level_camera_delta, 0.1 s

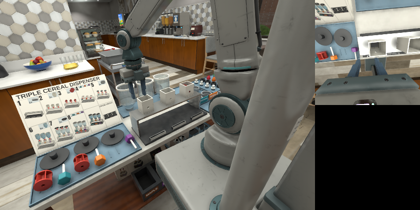R -104 268 566, 1 100 1, 84 -1 54, 42. Base. Camera 502, -4 50 86, 100 7 0

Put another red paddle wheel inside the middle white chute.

R453500464 B500500500
